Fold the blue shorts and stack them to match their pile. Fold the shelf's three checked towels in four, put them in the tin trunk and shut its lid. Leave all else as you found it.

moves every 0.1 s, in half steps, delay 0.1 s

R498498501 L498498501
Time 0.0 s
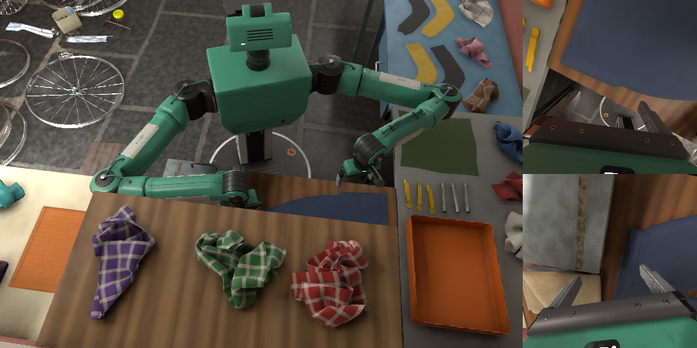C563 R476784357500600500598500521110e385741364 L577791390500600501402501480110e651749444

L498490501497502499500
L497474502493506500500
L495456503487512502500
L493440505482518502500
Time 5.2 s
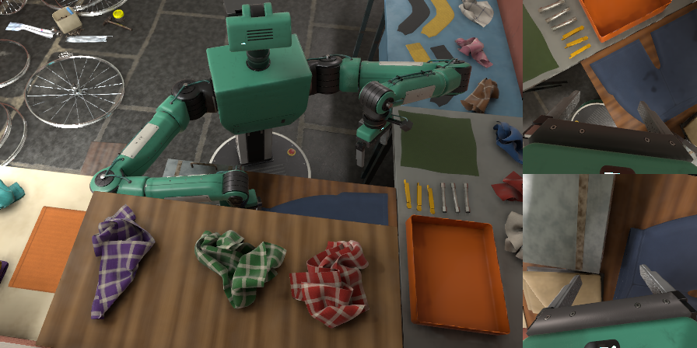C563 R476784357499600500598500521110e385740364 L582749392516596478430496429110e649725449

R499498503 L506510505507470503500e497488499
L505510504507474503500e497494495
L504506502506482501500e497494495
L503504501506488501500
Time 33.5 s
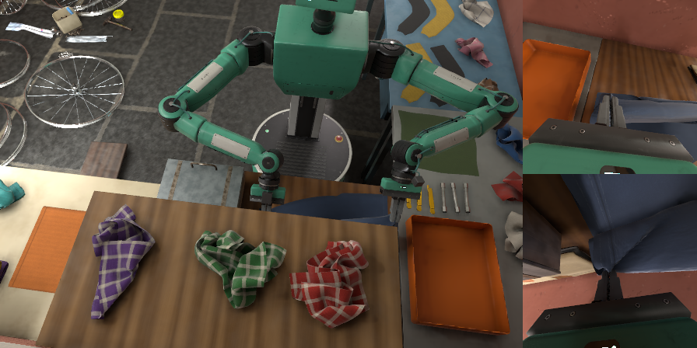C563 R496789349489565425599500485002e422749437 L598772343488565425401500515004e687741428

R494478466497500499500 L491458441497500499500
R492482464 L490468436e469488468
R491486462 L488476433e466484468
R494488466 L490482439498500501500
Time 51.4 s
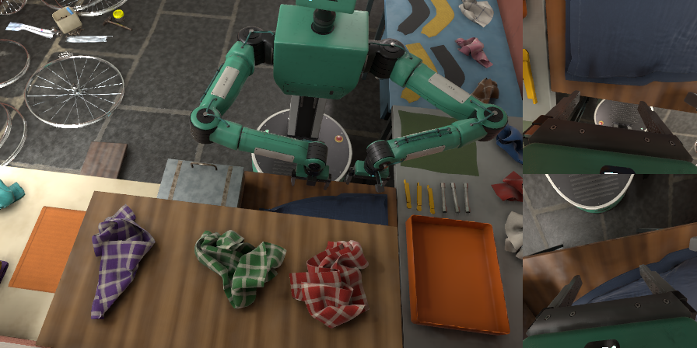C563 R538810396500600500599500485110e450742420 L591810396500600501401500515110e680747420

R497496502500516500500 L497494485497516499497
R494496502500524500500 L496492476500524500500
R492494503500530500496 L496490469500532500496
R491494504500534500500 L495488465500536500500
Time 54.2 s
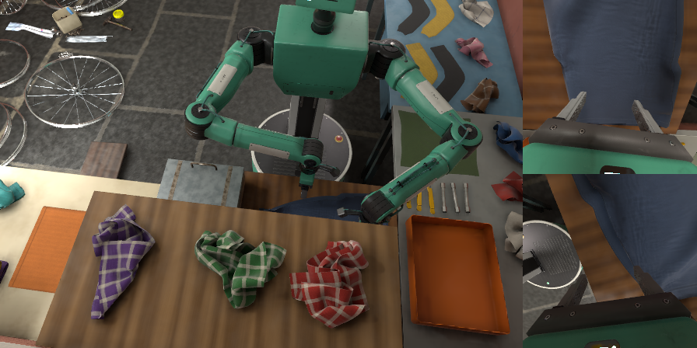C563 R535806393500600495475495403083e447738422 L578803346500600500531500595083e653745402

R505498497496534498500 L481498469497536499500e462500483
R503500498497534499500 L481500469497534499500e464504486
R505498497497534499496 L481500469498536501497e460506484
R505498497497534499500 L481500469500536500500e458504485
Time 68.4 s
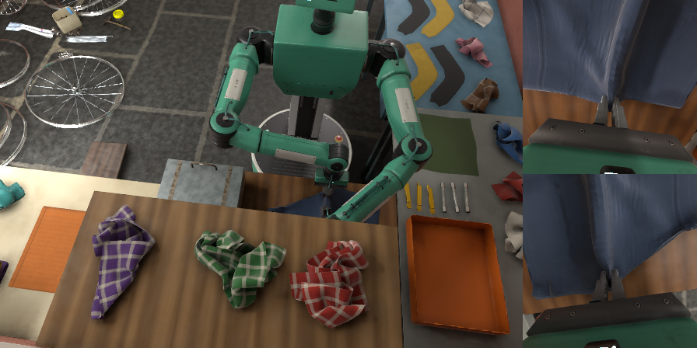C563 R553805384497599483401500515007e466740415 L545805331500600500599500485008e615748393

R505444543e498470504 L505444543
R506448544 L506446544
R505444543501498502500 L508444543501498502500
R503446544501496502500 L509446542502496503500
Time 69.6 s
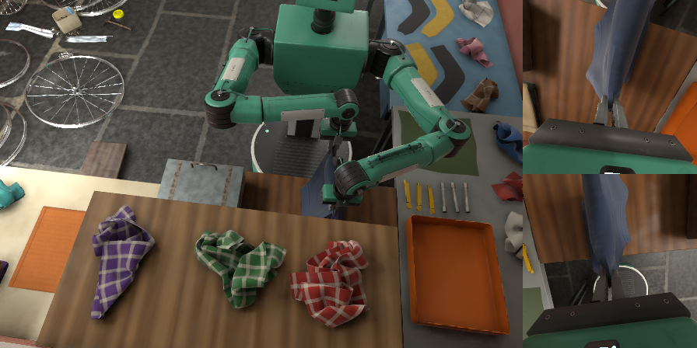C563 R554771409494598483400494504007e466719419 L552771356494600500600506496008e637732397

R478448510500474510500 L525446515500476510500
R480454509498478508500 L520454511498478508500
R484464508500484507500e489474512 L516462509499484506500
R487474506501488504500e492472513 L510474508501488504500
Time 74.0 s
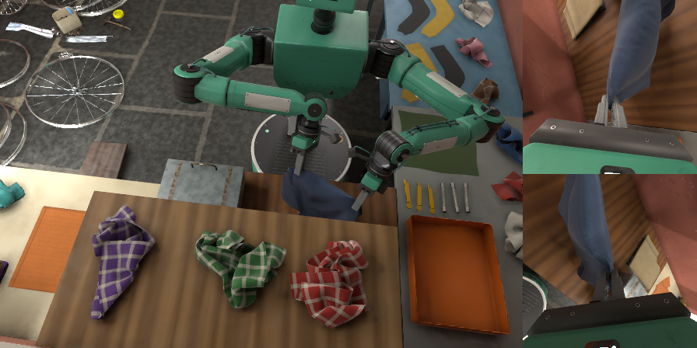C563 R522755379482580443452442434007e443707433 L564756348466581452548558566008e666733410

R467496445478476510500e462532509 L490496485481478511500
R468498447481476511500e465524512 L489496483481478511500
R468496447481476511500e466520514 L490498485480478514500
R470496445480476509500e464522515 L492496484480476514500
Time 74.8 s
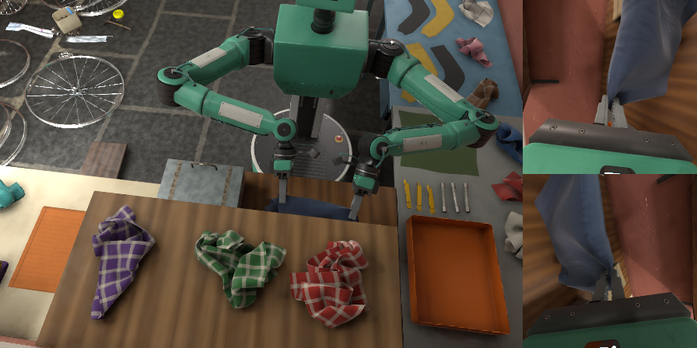C563 R509755354497558419485419443007e428717438 L560755341474558423515581556008e663738408

R474498445481488504500 L480498467481486501500e461506478
R474498445481490504500 L480498467481486501500e465506480
R476498446481490504500 L479496469481486504500e462512480
R477498445481488504500 L480500470481488504500e463514482
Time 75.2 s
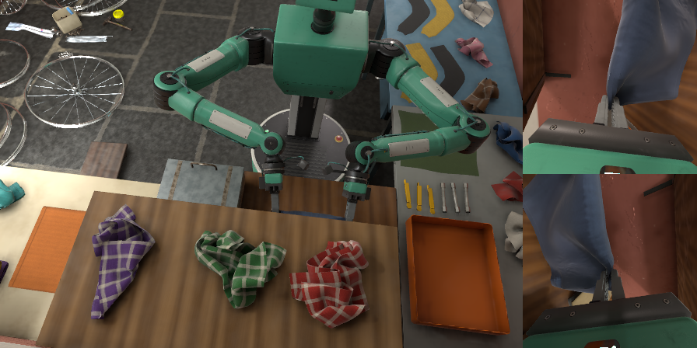C563 R503756341503546411493411454007e424723439 L556756333482547413508589546008e656739404

R476498444481488504500 L481498469479488502500
R476498446481490504500e497528495 L480498467481488501500
R476498446482492502500e501522494 L480498463482490502500
R476498446484494501500 L479498459485492503500
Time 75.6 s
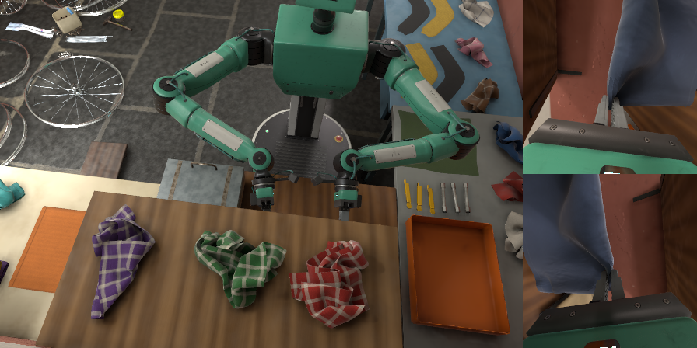C563 R498756329509534406498406466007e422728439 L552756326489534407502594534008e647742400

R481498450488498501500 L482498456488496501500
R483496458490500500500 L483496458490498500500
R490494471493500500500 L490496471491500501500
R492496481496500501500 L492496481
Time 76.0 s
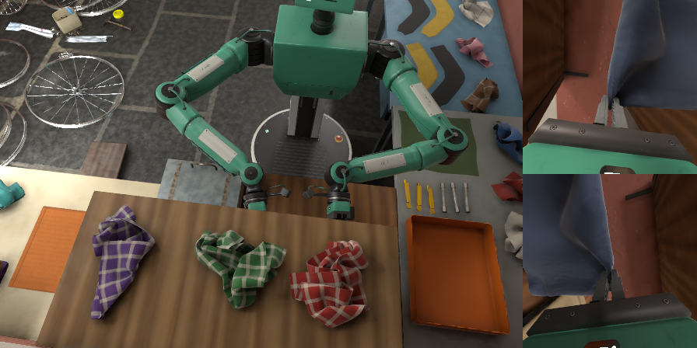C563 R494756318512525404500403474007e423733437 L547756316493525404501597526008e640744397

R497494492496500501500
L500496500497500499500
R499498503
hold
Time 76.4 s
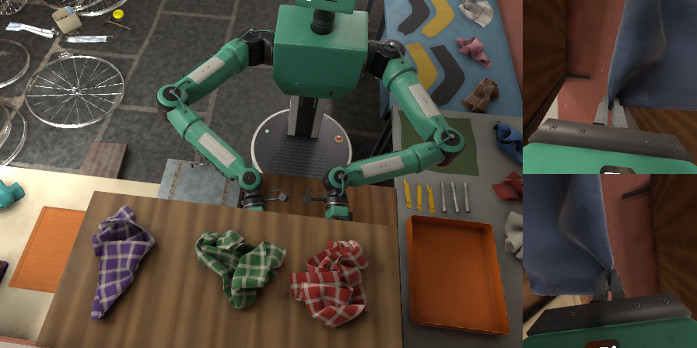C563 R493756315512523403500403477007e424734437 L546756313492523403500597523008e638745397

hold
hold
hold
L504496502
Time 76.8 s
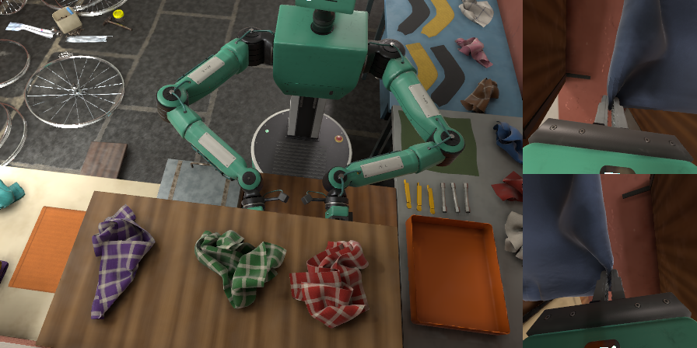C563 R492756315512523403500403477007e424734437 L546756313492523403500597523008e638745397

hold
hold
hold
hold
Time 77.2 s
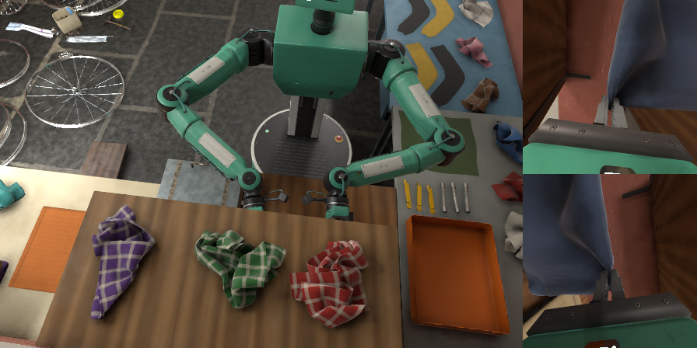C563 R492756315512523403500403477007e424734437 L546756313492523403500597523008e639745397

hold
hold
hold
hold
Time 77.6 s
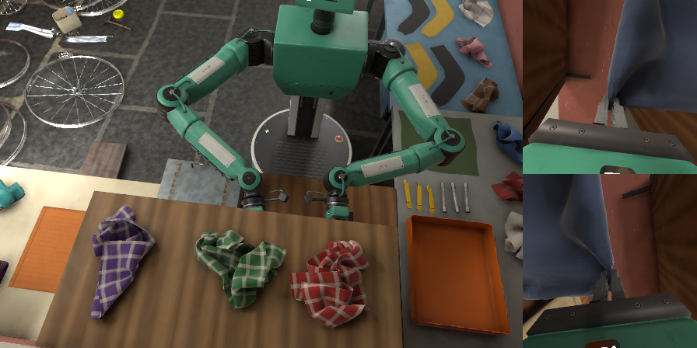C563 R492756315512523403500403477007e424734437 L546756313492523403500597523008e639745397

hold
hold
hold
hold
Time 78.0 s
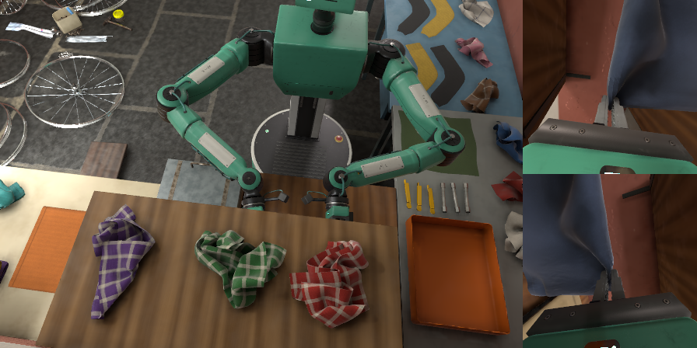C563 R492756315512523403500403477007e424734437 L546756313492523403500597523008e639745397

hold
hold
hold
hold
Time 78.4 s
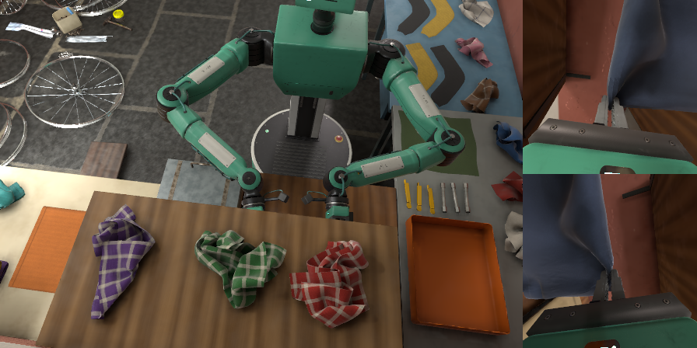C563 R492756315512523403500403477007e424734437 L546756313492523403500597523008e639745397

hold
hold
hold
hold
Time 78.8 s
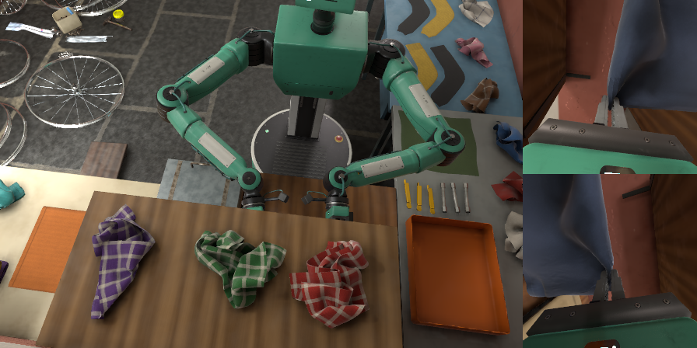C563 R492756315512523403500403477007e424734437 L546756313492523403500597523008e639745397

hold
hold
hold
hold
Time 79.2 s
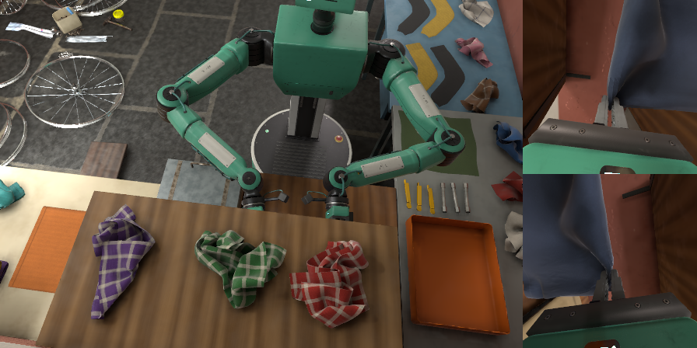C563 R492756315512523403500403477007e424734437 L546756313492523403500597523008e639745397

hold
hold
hold
hold
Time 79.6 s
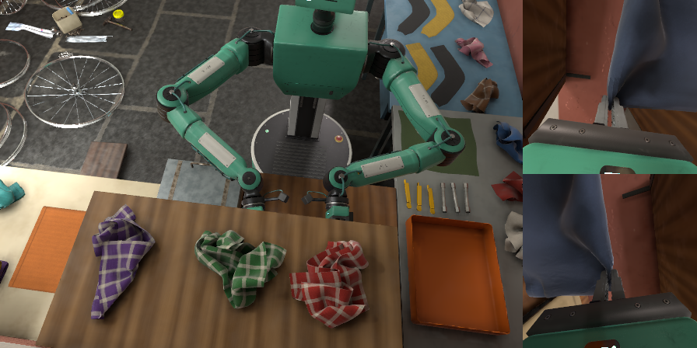C563 R492756315512523403500403477007e424734437 L546756313492523403500597523008e639745397

hold
hold
B500498500
B502491500
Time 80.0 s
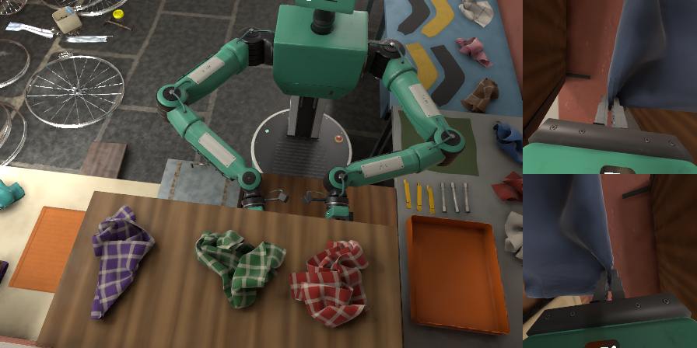C563 R492756315512523403500403477007e424734437 L546756313492523403500597523008e639745397

B506480500
L494498502 B509469501
B511460501
B513451500
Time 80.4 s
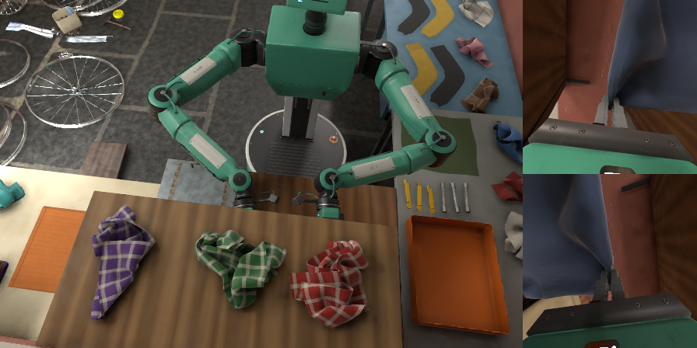C563 R483756314512523403500403477007e416734435 L537756312492523403500597523008e631745396

B515445500
B517440501
B518437501
B518435501
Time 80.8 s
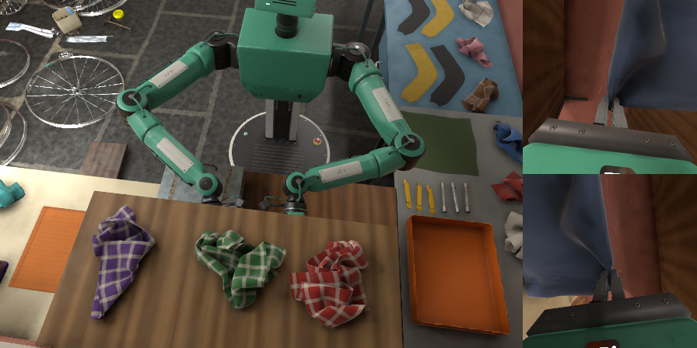C563 R458756311512523403500403477007e393734433 L512756309493523403500597523008e607745393

B518436501
B517440500
B515444500
B513451500
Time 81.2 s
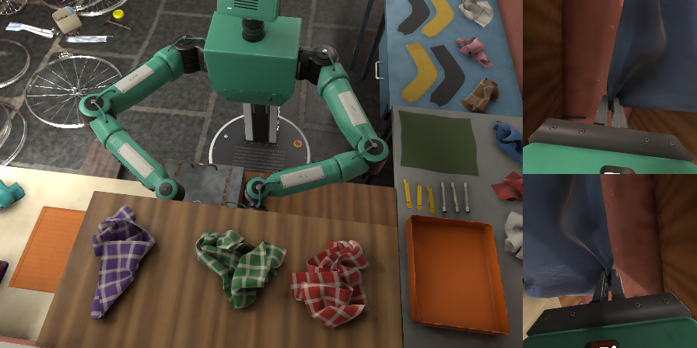C563 R430756307512523403500403477007e365734429 L484756306493523403500597523008e579745390

B511459501
B509469500
B506480500
B503491500
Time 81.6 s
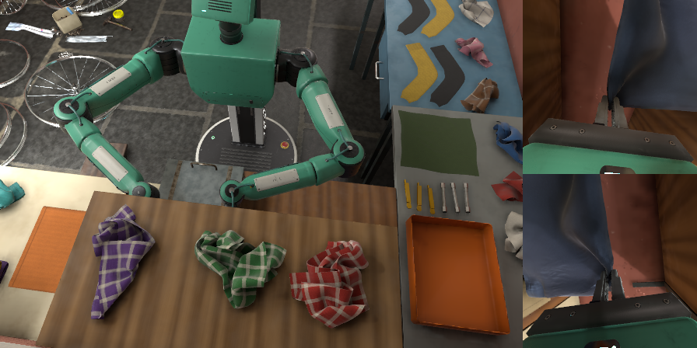C563 R414756305512523403500403477007e346734427 L468756304493523403500597523008e561745388

hold
hold
hold
hold
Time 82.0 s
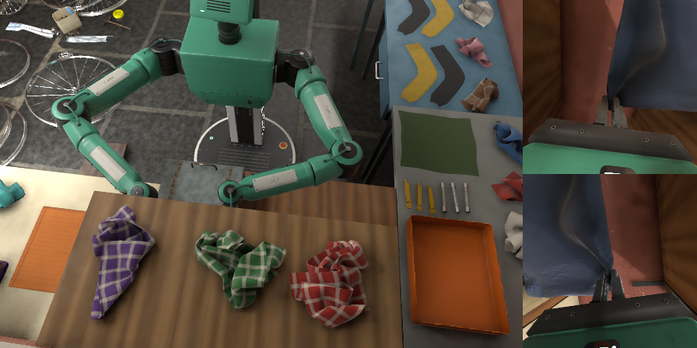C563 R414756305512523403500403477007e344734426 L468756304493523403500597523007e559745388

hold
hold
hold
hold
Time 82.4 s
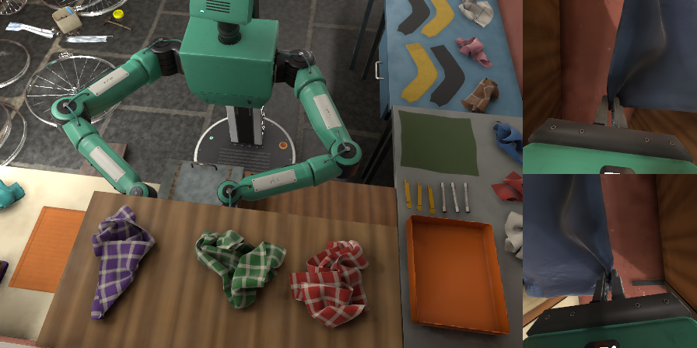C563 R413756305512523403500403477007e344734426 L467756304493523403500597523008e559745388

hold
hold
hold
hold
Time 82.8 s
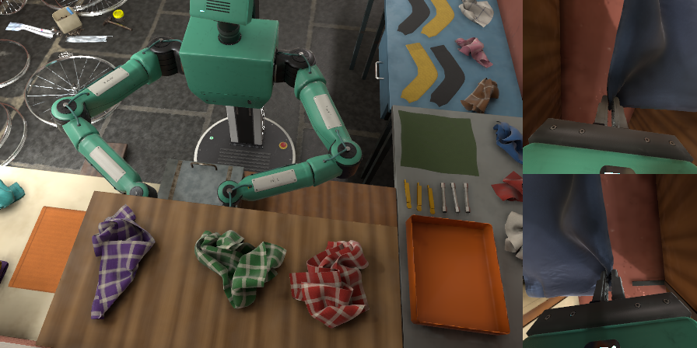C563 R413756305512523403500403477007e344734426 L467756304493523403500597523008e559745388

hold
hold
R500498493 L500498493
R496498481 L498498479
R496498466 L495498467
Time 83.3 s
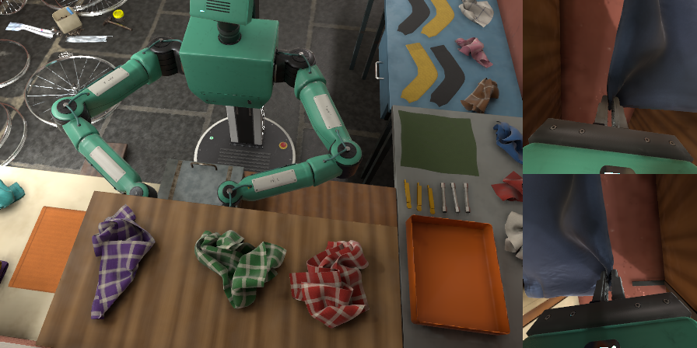C563 R413756304512523403500403477007e344734426 L467756303493523403500597523008e558745388

R495496457 L493498458
R496496455498502501500 L496498455
R494496456 L496498455
R494496456497502499500e536502475 L494498456
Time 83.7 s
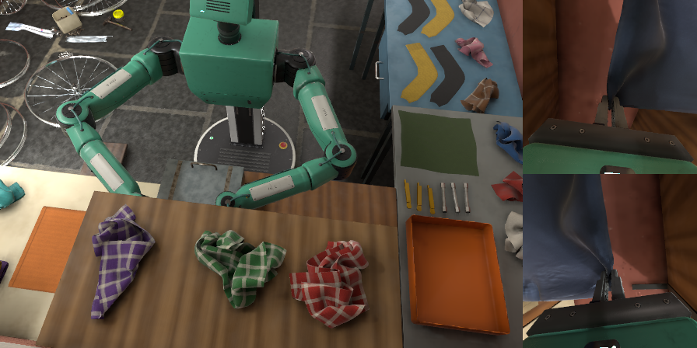C563 R412756295512523403500403477007e349735422 L466756294493523403500597523008e554746386

R493496454 L493498454
R494496456 L494498456e465496495
R495498457500502500500 L494498456
R495500465 L496500462
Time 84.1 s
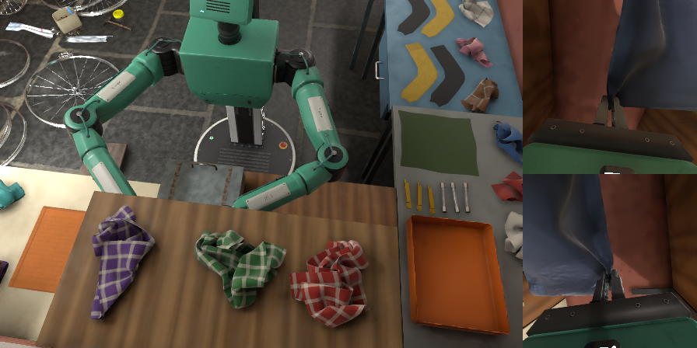C563 R410757285511522403500403477007e356735417 L464757284493523403500597523008e548746385

R496506473 L498508475500502500500
R497520499504500499500 L498520501506502501500
R500532524512498499500 L500532524510500500500
R500534539514496500500 L500534539512500499500
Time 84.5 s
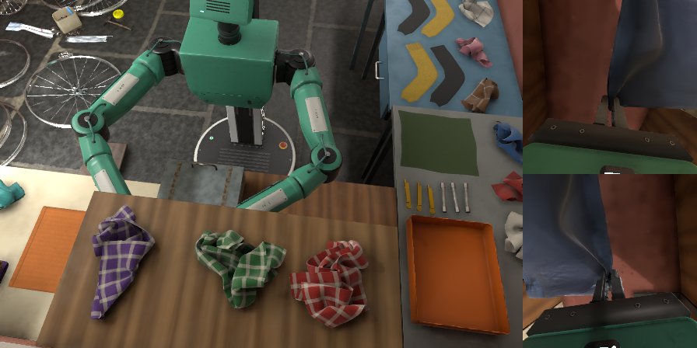C563 R409759279510524404499403476007e361735415 L463759278492525403500597525007e544746385

R499530542514498500500 L502532542514500500500
R503528539514498500500 L501526538514500500500
R502522535513498498500e493480507 L501522533514500500500
R501516526511498498500 L502516528512500499500
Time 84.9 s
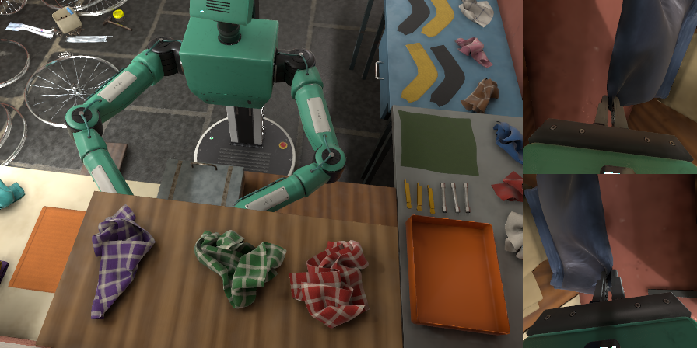C563 R410766287512534407499406465007e356733418 L463767286492535406501594535007e547748385

R501510519507498500500 L502510521507500500500
R501506512 L501504512
R500500507
hold
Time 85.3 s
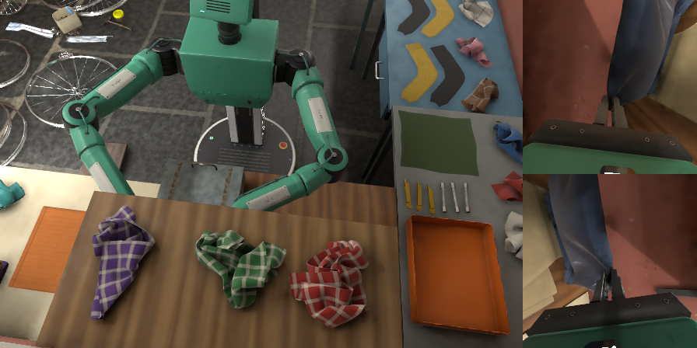C563 R410770291514540409499408460007e355730419 L463770290493540409501592540007e549749385

hold
hold
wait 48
R501496512503500501500 L501496512503500501500
R500496522504500499500 L500496522504500499500
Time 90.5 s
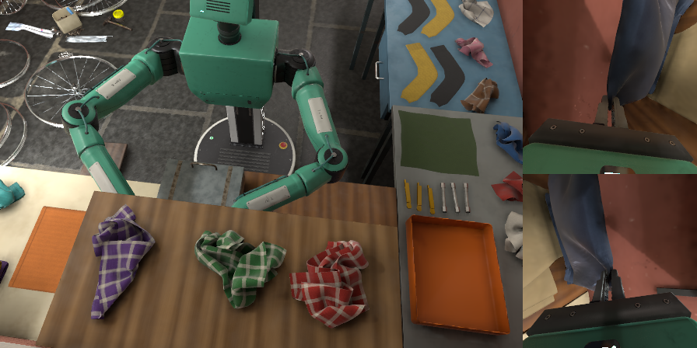C563 R410770291514540409499409460007e354730419 L463770290493540409501591540007e549749385

R502494535504500499500 L502494535504500499500e511490502
R502496542507500500500 L502494542507500500500
R503496547508500502500 L502494545508500502500
R501498548508500502500 L502500545508498502500
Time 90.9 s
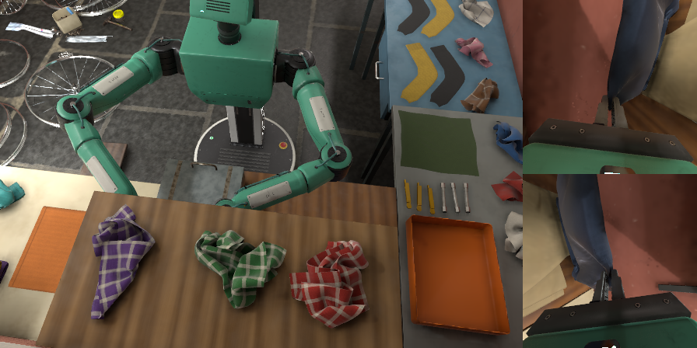C563 R410769298514544411499411455007e351727422 L463769297492545411501589545007e551746386

R502502545510500500500 L502504545510498500500
R500506543512498499500 L500506546512500499500
R502508542511498498500e491484511 L502506542512500499500
R501506538511498498500 L503506537510500500500
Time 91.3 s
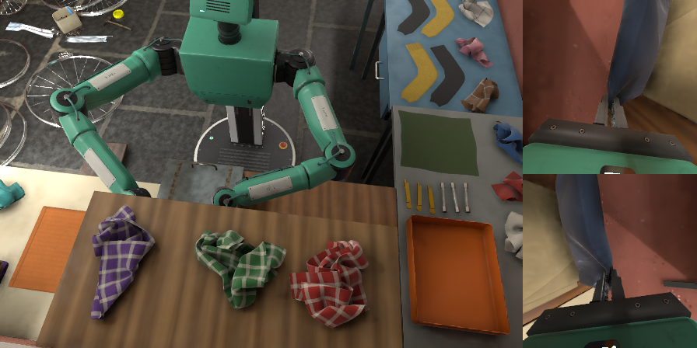C563 R410770308514550415499414449007e347724426 L463770306493551414501586551007e554746386

R502504528509498499500 L502504528507500500500
R501502519 L499502520504500499500
R501502512503500501500 L500500510
hold
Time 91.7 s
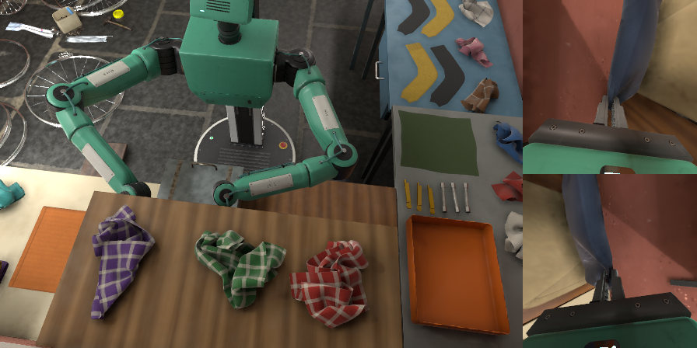C563 R410772313516554418499417445007e345722429 L464772311493555417501583555007e555746387

hold
hold
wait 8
R501506509504500499500 L501506509507500500500
R501518516512500499500 L501518516513500501500
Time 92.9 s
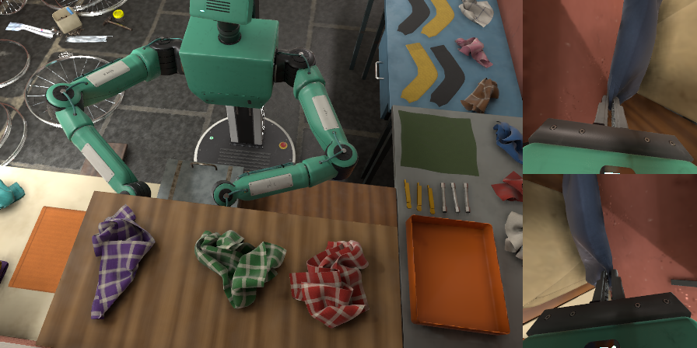C563 R410772313516555418499417444007e345721429 L464772312493556417501583556007e555746387

R500530522519500499500 L501530523519500499500
R502536528524500500500 L502538528523500499500
R501540530526500499500 L501540530524500500500e496506498
R501542530526500499500e512502489 L501542530527500501500
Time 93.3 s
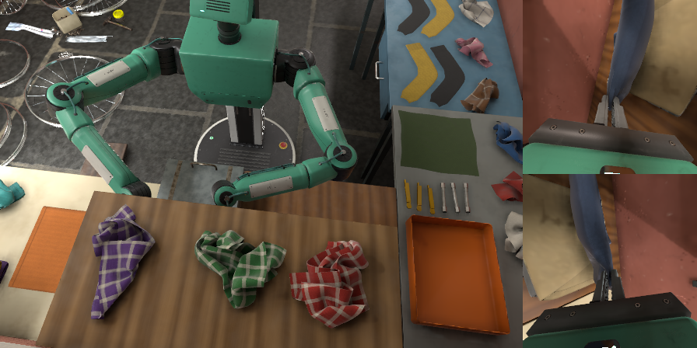C563 R410779318516567427498426432007e345721429 L464779316493568427502574568007e555748387

R501542530527500501500 L500540529527500501500
R502540528527500501500 L500540529527500501500
R502544525529500500500 L501544526530502499500
R502542521532500500500 L502544521532502500500
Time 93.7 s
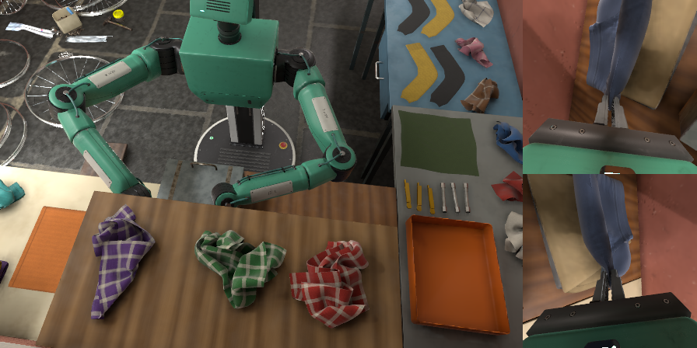C563 R410789323516580442498441419006e347721427 L464789322493581442502558581007e555749387

R502544521533500499500 L501542519532500500500
R501542519533500499500 L501540519532500500500
R501540519532500500500 L501540519532500500500
R502540518532500500500 L501542516532500500500
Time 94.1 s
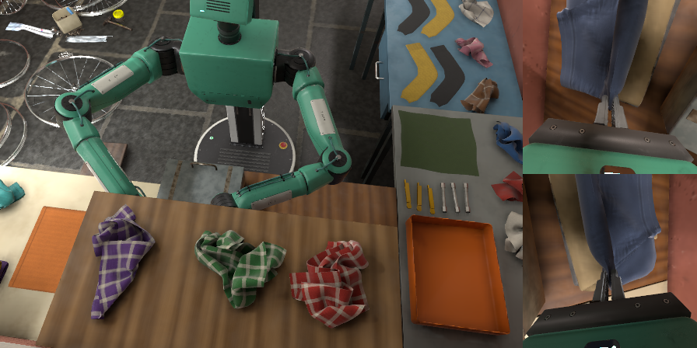C563 R410798327516591463498463407006e350726423 L464798326493593463502537593007e552753386

R503536515529500500500 L502536513529500500500
R502530511523500499500 L501530509525500498500
R501524509519500499500 L500522507519500499500
R499516506514500500500 L500518507513500501500
